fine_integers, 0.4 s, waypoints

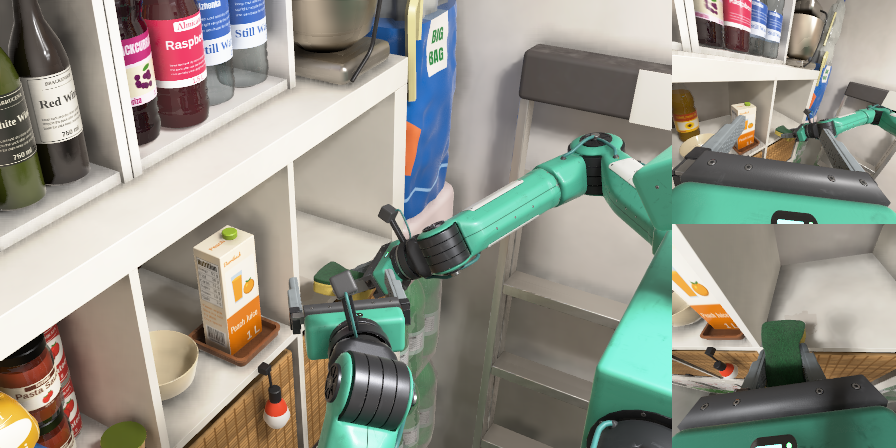R 661 -174 67, 82 18 -54, 20 -98 -2, 43. L 470 138 328, 64 -77 -7, -77 -64 0, 110. Camera 30 825 914, 47 -72 -52, -84 -53 -2
66142,-17394,6709,-26515,-2525,-14405,4344,46961,13809,32823,17665,-8332,16489,11000

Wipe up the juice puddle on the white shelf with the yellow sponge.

65741,-17146,6799,-26570,-2478,-14317,4124,47031,13788,32768,17670,-8332,16491,11000
